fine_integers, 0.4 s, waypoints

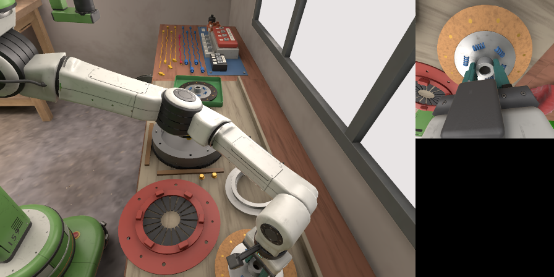R 895 -237 75, 0 0 -100, 59 -81 0, 39. Base. Camera 734 -451 696, 4 73 -68, 100 0 6
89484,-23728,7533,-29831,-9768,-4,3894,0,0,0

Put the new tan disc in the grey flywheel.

89419,-23542,14937,-29839,-9775,8,2913,-7,12,2
